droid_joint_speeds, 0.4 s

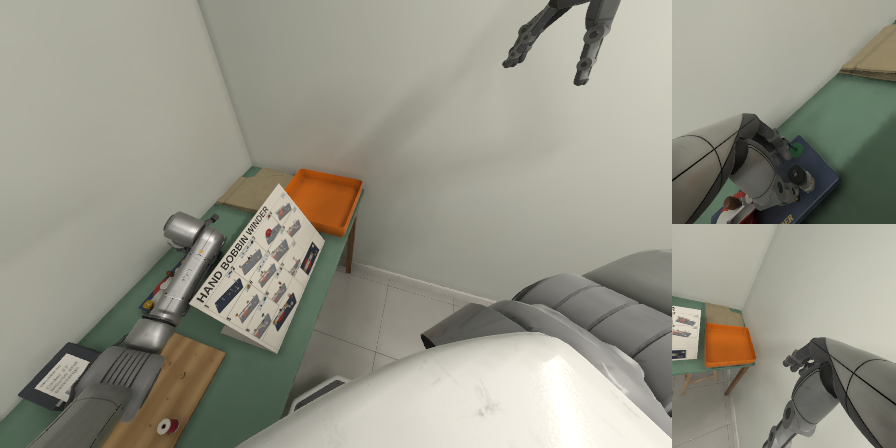R joints -28 91 75 113 101 -98 20, 383 -584 615, 0 0 -100, 100 0 0, 104, tips 9 -10 133, 25 112 135, 7 113 135, -11 113 131. L joints 37 14 -33 70 -3 -81 73, 746 205 70, 0 0 -100, -81 -58 0, 33, tips 14 -24 135, 26 -73 135, 7 -73 135, -11 -43 71. Torso joints 841. Base. Camera 124 -39 736, 59 -29 -76, -45 -90 0

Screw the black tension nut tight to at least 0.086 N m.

[0.00, 0.00, 0.00, -0.01, 0.00, 0.00, -0.01, 0.00, 0.000, 0.000, 0.000, 0.000, 0.000, 0.000, 0.000, 0.000, 0.000, 0.000, 0.000, 0.000, -0.06, 0.00, 0.00, 0.11, -0.04, -0.06, 0.00, 0.73, 0.000, 0.004, 0.000, 0.000, 0.000, 0.000, 0.000, 0.000, 0.000, 0.000, 0.000, 0.000, 0.000, 0.000, 0.000, 0.000]
